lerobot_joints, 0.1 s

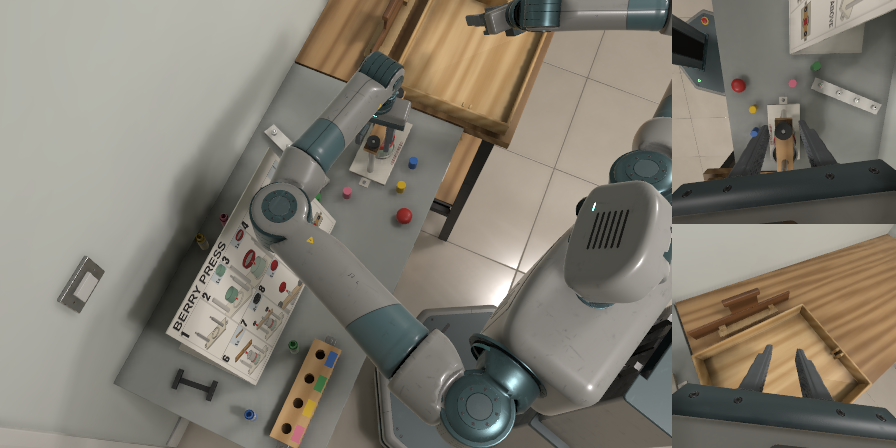R joints 67 85 -78 121 -134 64 70, 583 -560 172, 59 -24 -77, -38 -92 0, 42. L joints 88 -1 -91 84 -92 89 -161, 562 -138 159, 0 0 -100, 92 40 0, 53. Torso joints 749. Base. Camera 176 431 1434, 23 -27 -93, -75 -66 0
{"right_j1.pos": 67.4, "right_j2.pos": 84.9, "right_j3.pos": -77.7, "right_j4.pos": 120.6, "right_j5.pos": -134.5, "right_j6.pos": 64.1, "right_j7.pos": 70.0, "right_grip.pos": 33, "left_j1.pos": 88.0, "left_j2.pos": -1.2, "left_j3.pos": -91.0, "left_j4.pos": 83.9, "left_j5.pos": -92.0, "left_j6.pos": 88.6, "left_j7.pos": -161.2, "left_grip.pos": 42, "t1.pos": 748.7, "forward.pos": 0.0, "left.pos": 0.0, "turn_left.pos": 0.0}

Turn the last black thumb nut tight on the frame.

{"right_j1.pos": 67.4, "right_j2.pos": 84.9, "right_j3.pos": -77.7, "right_j4.pos": 120.6, "right_j5.pos": -134.5, "right_j6.pos": 64.0, "right_j7.pos": 70.0, "right_grip.pos": 33, "left_j1.pos": 88.0, "left_j2.pos": -1.4, "left_j3.pos": -91.0, "left_j4.pos": 83.8, "left_j5.pos": -92.0, "left_j6.pos": 88.8, "left_j7.pos": -161.2, "left_grip.pos": 42, "t1.pos": 748.7, "forward.pos": -0.1, "left.pos": 0.0, "turn_left.pos": 0.0}
